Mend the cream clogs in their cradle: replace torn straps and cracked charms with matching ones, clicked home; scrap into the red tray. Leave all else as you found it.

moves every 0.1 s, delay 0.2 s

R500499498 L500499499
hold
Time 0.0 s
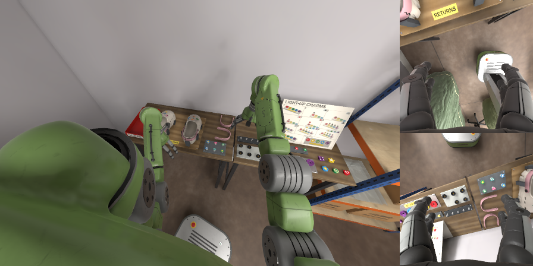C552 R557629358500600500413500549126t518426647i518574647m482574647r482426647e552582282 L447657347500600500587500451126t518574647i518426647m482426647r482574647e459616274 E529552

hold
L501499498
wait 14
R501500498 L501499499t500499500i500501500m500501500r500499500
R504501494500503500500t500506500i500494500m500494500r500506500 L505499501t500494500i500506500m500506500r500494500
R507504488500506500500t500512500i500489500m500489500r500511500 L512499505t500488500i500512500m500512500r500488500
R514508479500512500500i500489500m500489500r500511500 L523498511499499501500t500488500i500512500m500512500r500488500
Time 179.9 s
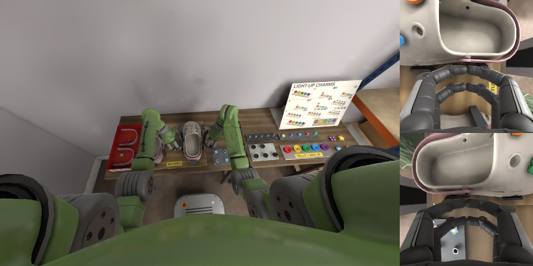C560 R507678335461590479494520598000t519493631i518506631m482507631r482494631e542635273 L467678333541590484507479403000t518508631i518494631m482493632r482506632e446613266 E495560

R492499498t500508496i500487493m500488493r500512493 L509499500t500494496i500510494m500511493r500489493
Ri500487492m500488492r500512492 Lt500492495i500512493m500514491r500486491
hold
hold
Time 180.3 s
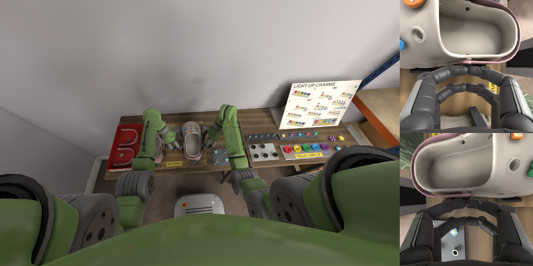C560 R506678336461590479495520598000t518493629i518505629m482506630r482494630e542635273 L468678333541590484508479403000t518507629i518495629m482494631r482505631e446613266 E495560

R494499497m500488493 L507500499
R496499497 L505499499t500493497
R499498498 L500497499501500501500
R503496499501499499500i500488493m500489493 L495494500502501503500m500513492
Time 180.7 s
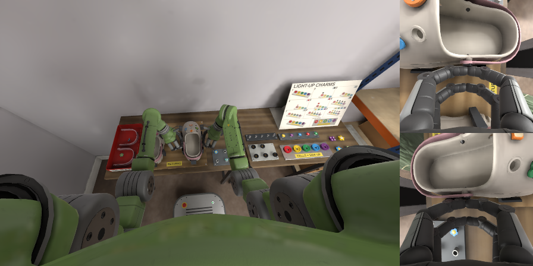C560 R506678336460589479495520598000t518493629i518505629m482506630r482494630e542635273 L468678333542589484508479403000t518506629i518495628m482494631r482505631e446613266 E495560

R510490501504499497500t500500498i500496496m500496496r500504496 L488485501505502505500t500500498i500503497m500505495r500495495
R516482503507499495500t500500499i500499499m500498498r500502498 L482476501508503508500t500500499i500501499m500503497r500498497
R518472504509497493500t500492501i500510501m500508501r500491501 L478465500511504512500t500508501i500490501m500492500r500509500
R520465504512495491500t500487501i500516501m500515501r500485501e500492500 L477457499513505514500t500513502i500484502m500486501r500515501e502498482
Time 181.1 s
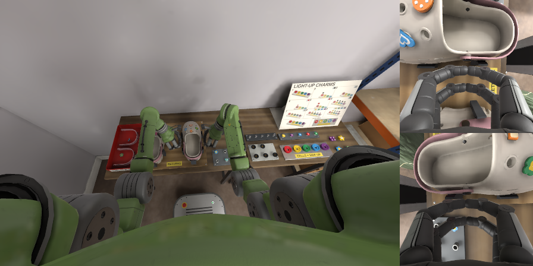C560 R509675336462591482494517598000t518493629i518504629m482506630r482494630e543635273 L465674333538592488507484402000t518507629i518496629m482494630r482505630e446612264 E495560

R522460501513495489500t500482502i500520501m500519501r500481501 L476455493514506516500t500517501i500480501m500481501r500519501
R524459497514494488500t500482501i500521501m500520501r500480501 L475458485514507517500t500518501i500480500m500480500r500520500e503508471
R529462491514494487500t500484506i500520508m500520508r500480508 L475465477513507517500t500516505i500480507m500480507r500520507
R532468485514494486500t500488506 L477474473512506515500t500513507i500485508m500485508r500515508
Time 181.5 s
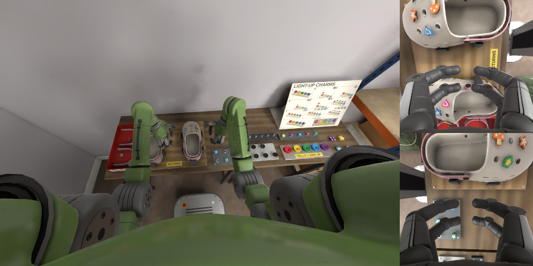C560 R519659338478597499488499599032t518475631i518524631m482524631r482476631e543628268 L453655332515599507499507400032t518525631i518477630m482477631r482523631e447612252 E495560

R532477482512494487500 L483484477508504511500i500491507
R530484482510495489500i500503502 L489491484504502507500
R522491487507497492500i500501501 L495497492501501504500
R514495492504498495500
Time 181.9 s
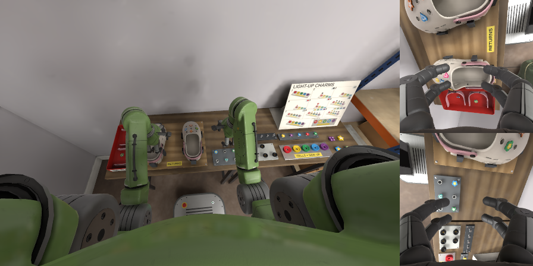C560 R531649333492599514479485597058t518463637i518537638m482537638r482463638e544625260 L445647325500598519491519402059t518537638i518462638m482462638r482538639e447615242 E495560

R507498496502499497500 L500500500
Rt500499501 Lt500501501
hold
hold
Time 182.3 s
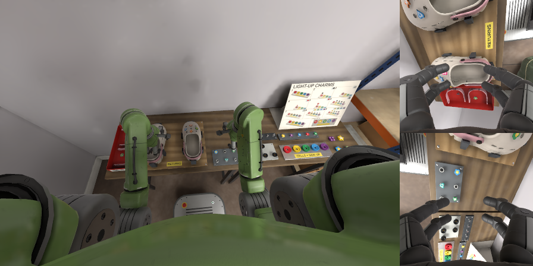C560 R537647330498598520476480595059t518463637i518538639m482538638r482462638e545626252 L444647323498598519490519402060t518537638i518462639m482461639r482538639e447615240 E495560

hold
hold
hold
hold
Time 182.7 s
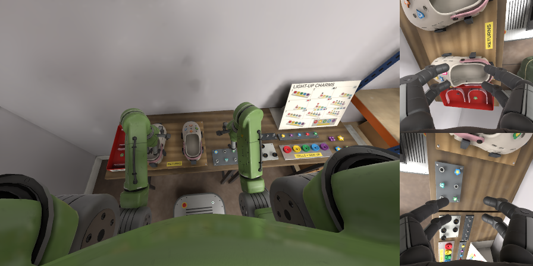C560 R536647330499598520476481595060t518462638i518538639m482538638r482462638e545626252 L444647323498598519490519402061t518538639i518462639m482461639r482538639e447615240 E495560

hold
hold
hold
hold
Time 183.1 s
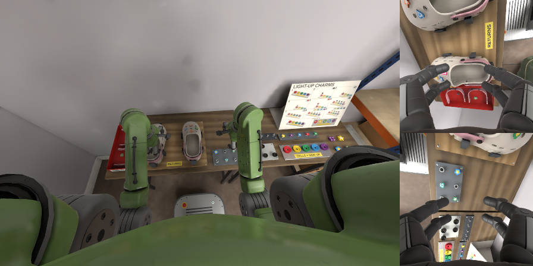C560 R536647330499598520476481595060t518462638i518538639m482538638r482462638e545626252 L444647323498598519490519402061t518538639i518462639m482461639r482538639e447615240 E495560

hold
hold
hold
hold
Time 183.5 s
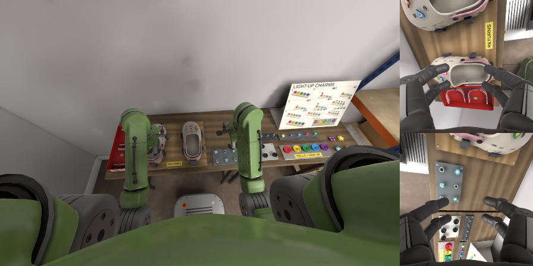C560 R536647330499598520476481595060t518462638i518538639m482538638r482462638e545626252 L444647323498598519490519402061t518538639i518462639m482462639r482538639e447615240 E495560

done
